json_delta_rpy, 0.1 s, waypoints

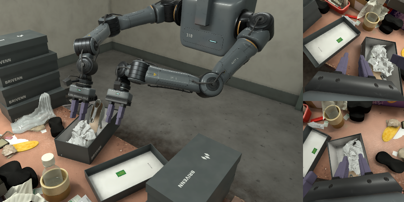R 713 -163 142, 47 18 -86, 36 -93 0, 32. L 634 -33 142, 59 25 -77, 39 -92 0, 33. Base. Camera 1142 624 729, -64 -57 -51, -68 74 2

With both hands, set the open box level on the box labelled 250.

{"right": {"position": {"x": 8.9, "y": -45.0, "z": -3.0}, "rotation": {"roll": 2.9, "pitch": -8.2, "yaw": 2.6}}, "left": {"position": {"x": 27.7, "y": -39.1, "z": -3.3}, "rotation": {"roll": -0.6, "pitch": 0.6, "yaw": 0.4}}, "base": {"forward": 0.0, "left": -0.1, "turn_left": 0.0}}
